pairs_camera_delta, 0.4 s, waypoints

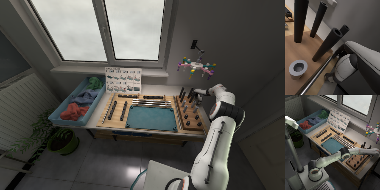R 557 62 1020, 0 73 69, -18 -68 71, 51, tips 21 17 177, 22 117 178, 9 62 105, -14 57 93, -30 55 85. Base. Camera 770, 0 -73 -68

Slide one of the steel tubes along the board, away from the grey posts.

position x=-4 y=+34 z=-36 rotation rx=-0.2 ry=-0.1 rz=+0.0 grip=-1 thumb thumb_x=+0 thumb_y=+0 thumb_z=+0 index index_x=-1 index_y=-1 index_z=+0 middle middle_x=+0 middle_y=+0 middle_z=+0 ring ring_x=+0 ring_y=+0 ring_z=+0 little little_x=+0 little_y=+0 little_z=-1
